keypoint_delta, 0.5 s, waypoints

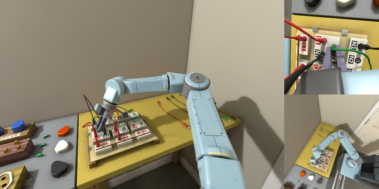R -199 359 463, -43 83 -37, -66 0 75, 10. Camera 426, -2 41 91, 100 4 0

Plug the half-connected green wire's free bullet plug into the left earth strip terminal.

R502499499510499491493499509
